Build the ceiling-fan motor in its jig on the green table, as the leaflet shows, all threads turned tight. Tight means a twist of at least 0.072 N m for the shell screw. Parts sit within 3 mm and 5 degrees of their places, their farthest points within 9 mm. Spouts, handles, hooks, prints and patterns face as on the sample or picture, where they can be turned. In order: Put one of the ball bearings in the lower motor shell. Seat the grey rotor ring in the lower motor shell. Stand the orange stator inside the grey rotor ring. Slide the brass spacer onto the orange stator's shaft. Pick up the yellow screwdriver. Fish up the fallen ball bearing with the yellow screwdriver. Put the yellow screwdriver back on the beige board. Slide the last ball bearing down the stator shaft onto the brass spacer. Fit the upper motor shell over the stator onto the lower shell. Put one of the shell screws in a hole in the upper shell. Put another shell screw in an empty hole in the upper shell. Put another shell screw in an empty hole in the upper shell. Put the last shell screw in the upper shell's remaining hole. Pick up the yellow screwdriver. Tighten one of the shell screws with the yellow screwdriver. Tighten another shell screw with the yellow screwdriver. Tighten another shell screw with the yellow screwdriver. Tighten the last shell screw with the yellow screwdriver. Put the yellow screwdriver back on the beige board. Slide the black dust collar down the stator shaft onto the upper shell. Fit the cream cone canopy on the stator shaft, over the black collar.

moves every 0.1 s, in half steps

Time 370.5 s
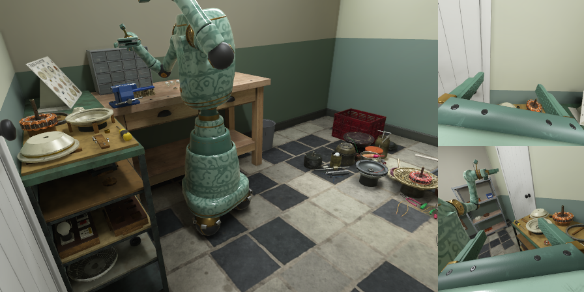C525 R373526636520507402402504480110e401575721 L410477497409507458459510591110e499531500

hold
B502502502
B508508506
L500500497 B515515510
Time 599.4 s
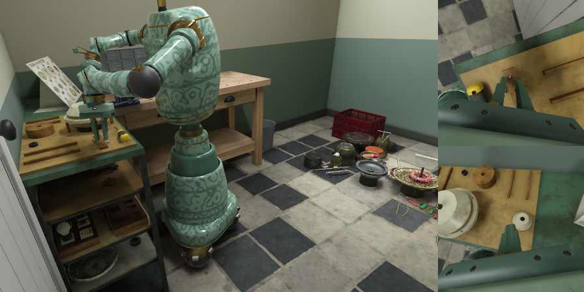C525 R325569590467582453418500558000e363519685 L385600481502598481400501497021e443541448

L500522500e502520506
L500516500
L501510502500500500500
hold
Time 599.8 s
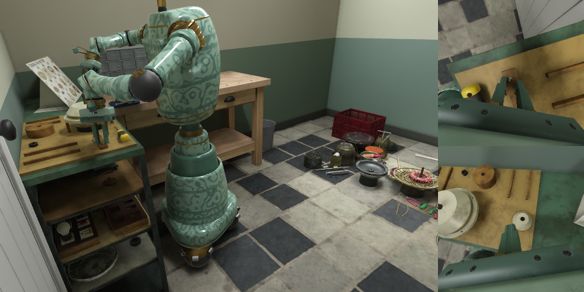C525 R325569590467582453418500558000e363520685 L385603481502598481400501495021e443544449

hold
hold
L502500499500500500486
hold
L502500499
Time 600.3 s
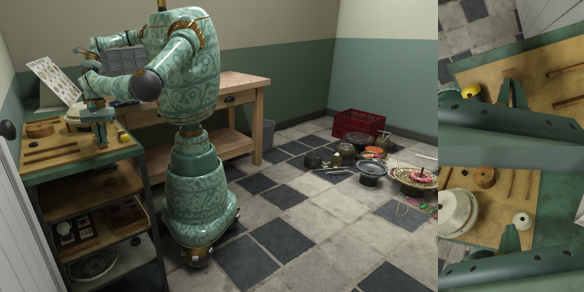C525 R325569590467582453418500558000e363519685 L386603481502598482400501495008e443544449

hold
hold
L503500500500500500497
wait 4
L500498500
L500494500
L500488500
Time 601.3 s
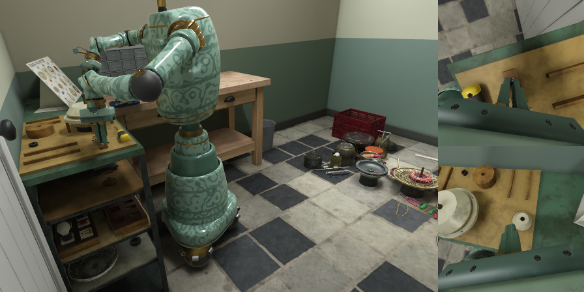C525 R325569590467582453418500558000e363520685 L386603481502598481400501495007e443544449

L501482502
L500474503
L498466507
L494456524500502500500
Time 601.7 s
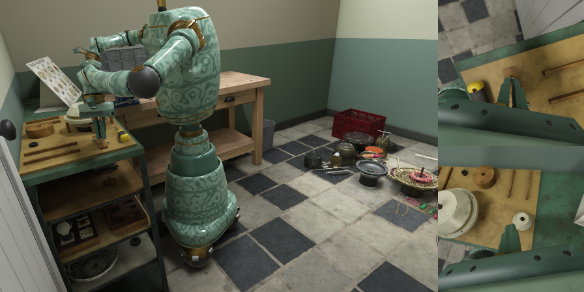C525 R325569590467582453418500558000e363520685 L385598482502598481400501495007e442540448

L484448543
L476444564500504500500
L471446579500508500500
L469450586500510500500
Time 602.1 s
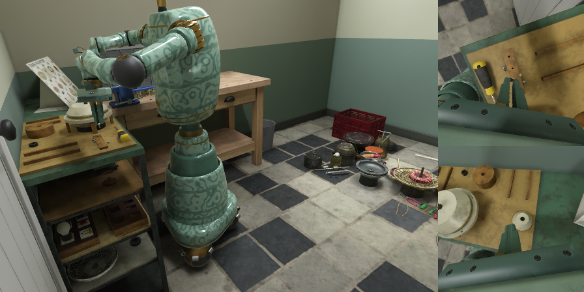C525 R325569590467582453418500558000e363520685 L380586494501598481400500499007e429532452

L469452589500510500500
L467454593502510499500e424466556
L465458594502510499500e426470565
L465462597500510500500e432470571
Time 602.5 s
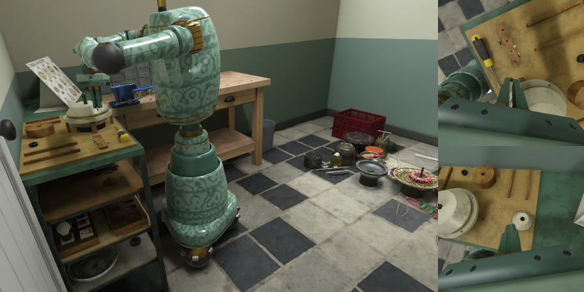C525 R325569590467582453418500558000e363520685 L373576514500598481400501507007e413524464

L465466597501510502500e438472575
L465472597501510502500e444478581
L465480597501510502500e449486584
L465492597501510502500e456498589
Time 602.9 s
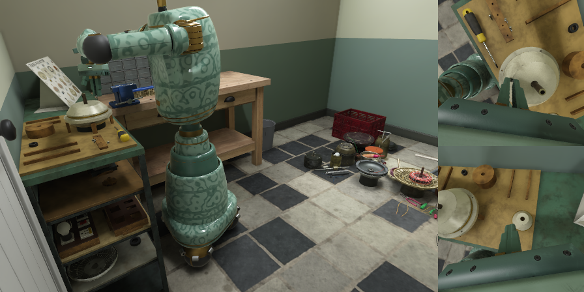C525 R325569590467582453418500558000e363520685 L365570536498598481401501514007e400519482

L464504595501510502500e464512590
L467524587501510502500
L472544575501508502500
L478556551501506502500
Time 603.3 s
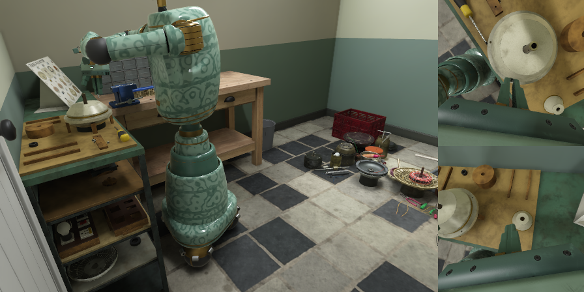C525 R325569590467582453418500558000e363520685 L358573553497598481402501520007e393523501

L486560533501504502500
L493546517
L497530505501502502500
L500514500
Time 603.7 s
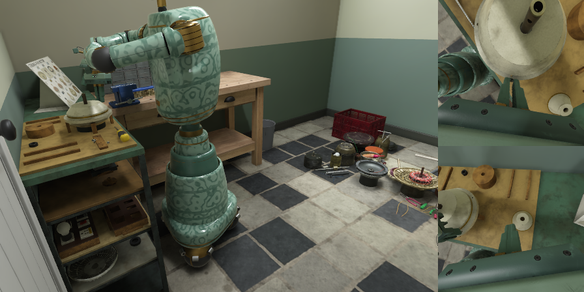C525 R325569590467582453418500558000e363519685 L356584559497598481403501522007e393531507

hold
hold
L499502498
L499504498
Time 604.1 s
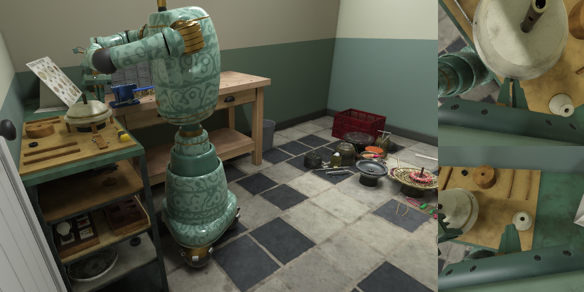C525 R325569590467582453418500558000e363519685 L356585559496598482403500523007e394532506

L500506497
L500508497
L502508499
L500508500
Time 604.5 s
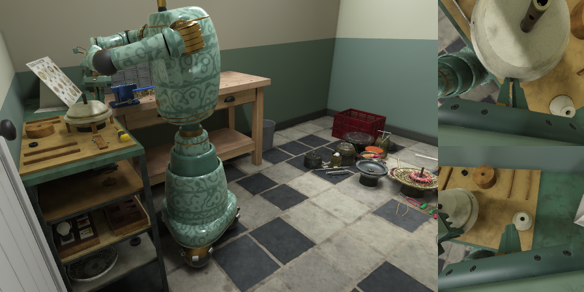C525 R325569590467582453418500558000e363519685 L355587559496598482403500523007e394533506

L500508500
L501508502
L502506499
L502506499
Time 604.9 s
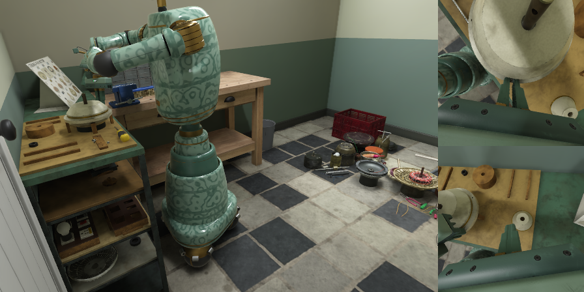C525 R325569590467582453418500558000e363519685 L356589559496598482403501523008e394534506

hold
hold
L500500500
hold
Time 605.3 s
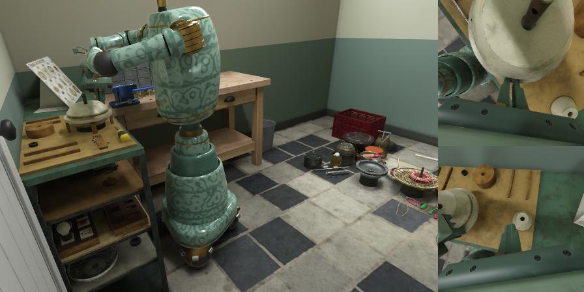C525 R325569590467582453418500558000e363519685 L356589559496598482403500523007e394534507

hold
hold
L500500500500500500511
hold
hold
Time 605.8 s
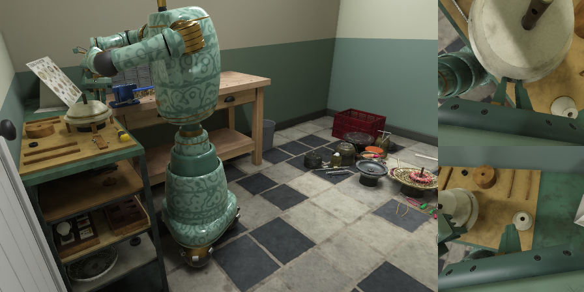C525 R325569590467582453418500558000e363519685 L355589559496598482403501523018e394534507

hold
L502498499
L502496499
L502488499
L502470499498502501500
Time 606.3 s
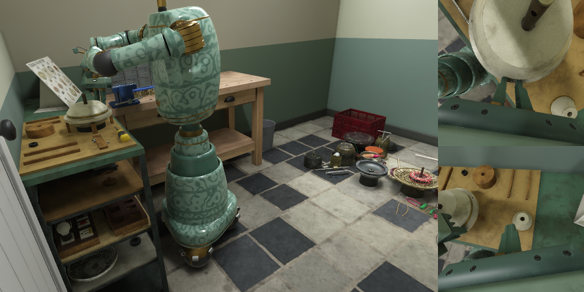C525 R325569590467582453418500558000e363519685 L355588559496598482403501523018e394533506

L503452492498506501500
L507436481498514504500
L512430465495526507500
L515436447494536508500
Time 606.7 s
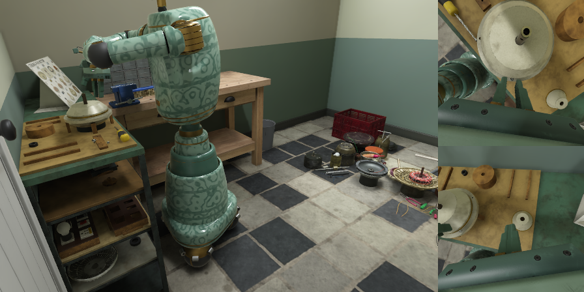C525 R325569590467582453418500558000e363519685 L357575555491598481406498534018e394524500

L519450430491542511500e521484423
L523470416489546512500e533508410
L526488408489548512500e545528405
L527504407491548511500e556548406
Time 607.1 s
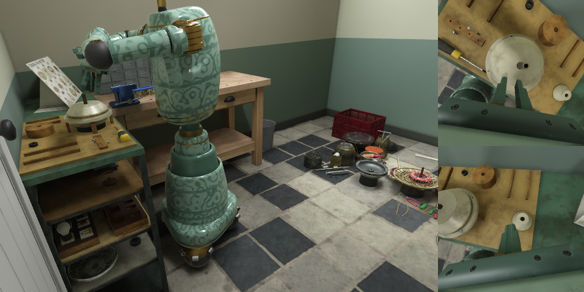C525 R325569590467582453418500558000e364519685 L361568538475595480423493563018e400525482

L526516408489548512500e570568412
L526526408489548512500e586586419
L527534413489546512500
L525540417489546512500
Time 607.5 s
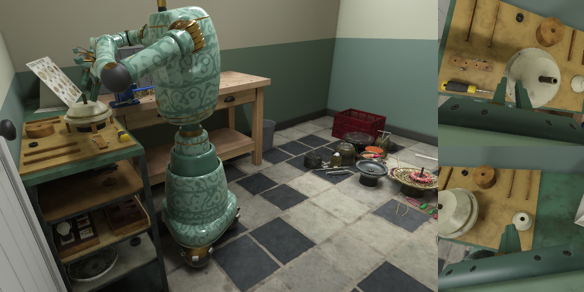C525 R325569590467582453418500558000e364519685 L366572521463591485447492584018e419543464

L524544418489548512500
L524550421491546514500
L522554425491546514500
L519558433488544513500
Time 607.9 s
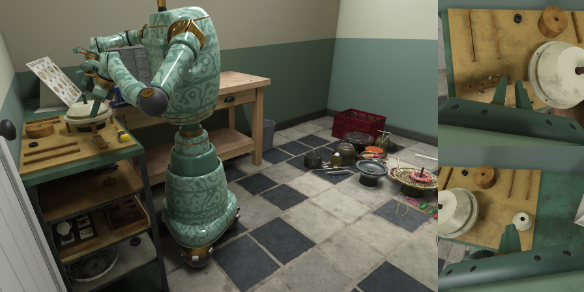C525 R325569590467582453418500558000e364519685 L372582503451587494480495598018e448559455

L518558444489538512500
L516556457494528508500
L509546471497518505500
L504532483
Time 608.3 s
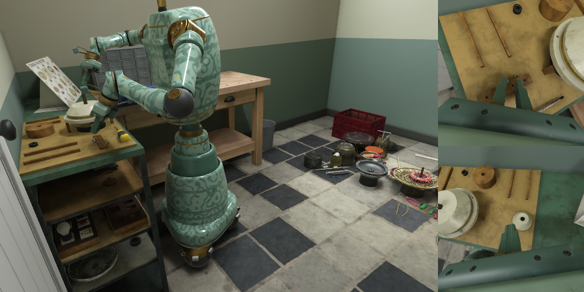C525 R325569590467582453418500558000e364519685 L375596492444583503506500600018e466559452

L503518492
L503508497
hold
hold
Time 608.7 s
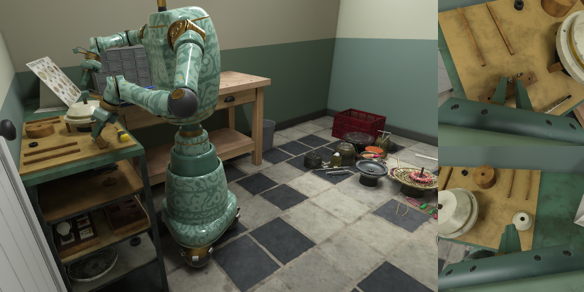C525 R325569590467582453418500558000e363519685 L376598490444583503507501600018e468559452

L491510502498500501500
L484520503
L486520502
L490514501
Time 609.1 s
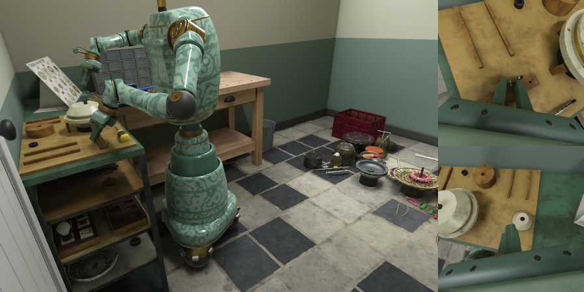C525 R325569590467582453418500558000e363520685 L373602491444583503507501600018e467561453

hold
hold
hold
L500500500500500500489
hold
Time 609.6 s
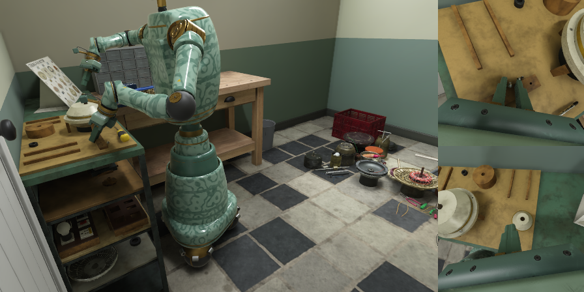C525 R325569590467582453418500558000e363519685 L373602491444583503507501600018e466562454

L503498500
L503498500
hold
L501500502500500500497
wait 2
L501498502
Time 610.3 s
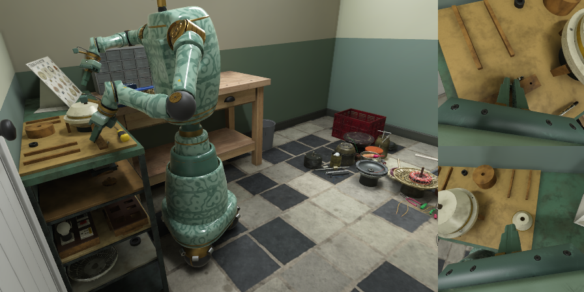C525 R325569590467582453418500558000e363519685 L373602491444583503507501600008e466562454

L501494502
L501488502
L500484500
L499476498
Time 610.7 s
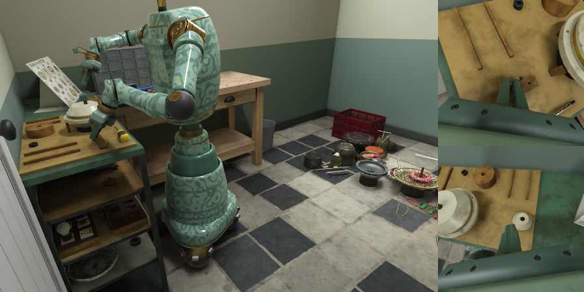C525 R325569590467582453418500558000e363519685 L373600491444583503507501600008e466561453

L497466503
L489452515500502497500
L478440527499502493500
L463436540498504489500
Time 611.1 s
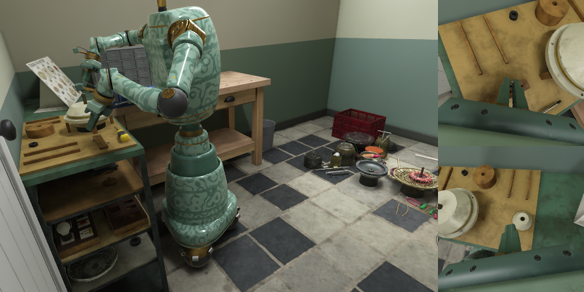C525 R325569590467582453418500558000e363519685 L370590494446584503508501600008e459558452

L451434553497506484500
L442438564497506481500
L439442570497506479500
L437448574497506479500e373446555
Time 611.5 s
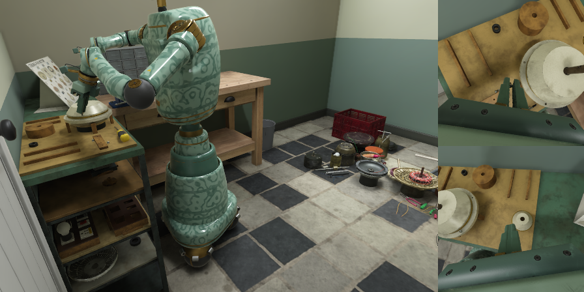C525 R325569590467582453418500558000e363520685 L360579505456590503511502599008e431550458

L434454576497506479500e382444569
L432464578497506479500e393444578
L432474578497506479500e405446589
L431490579497506479500e418458601
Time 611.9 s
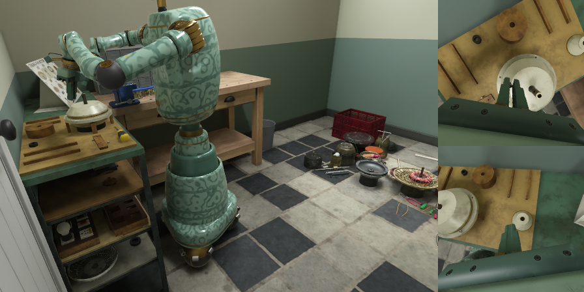C525 R325569590467582453418500558000e363520685 L343570523474597502517503599008e407538475

L431506576497508479500e432470613
L440532568498506480500
L451552556498504483500
L468562536498504489500
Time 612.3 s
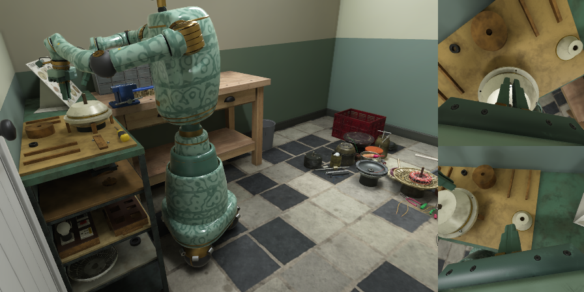C525 R325569590467582453418500558000e363520685 L331574537489599500521502598008e395533500

L482560521500504494500
L489546509502502499500
L496528501
L499514498
